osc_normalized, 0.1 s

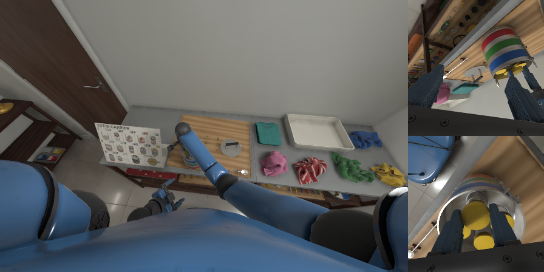R 470 128 190, -1 -1 -100, 68 74 -1, 41. L 234 148 240, 59 -32 -74, 76 52 38, 94. Base. Camera 102 6 940, 55 3 -84, 7 -100 0

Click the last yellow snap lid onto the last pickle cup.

[0.002, -0.003, -0.010, 0.000, 0.000, 0.000, 0.34, 0.000, 0.000, 0.000, 0.000, 0.000, 0.000, -1.00, 0.000, 0.000, 0.000]
